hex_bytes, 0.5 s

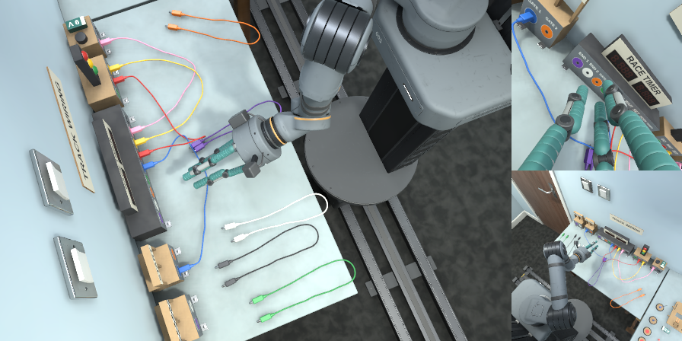R -135 963 251, -83 47 -31, -44 -88 -17, 26. Base. Camera 1078, 0 96 26, 100 0 0

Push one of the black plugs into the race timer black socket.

D496F262A7FE8347EACBA800800800
